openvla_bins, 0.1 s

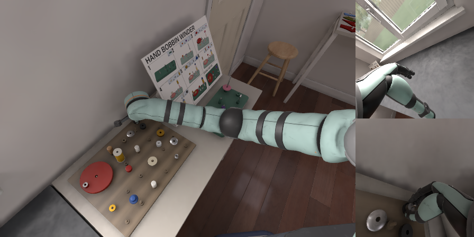R -171 0 727, -3 60 80, -39 -74 55, 15, tips 12 24 105, 20 52 105, 5 53 105. L -120 418 47, -3 61 79, 100 -5 7, 81, tips 13 10 103, 18 -89 104, 3 -90 105. Base. Camera 612, 3 -61 -79

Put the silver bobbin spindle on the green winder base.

129 127 126 128 128 128 0 128 128 128 128 128 128 128 128 128 128 128 128 128 128 128 255 128 128 128 128 128 128 128 128 128 128 128 128
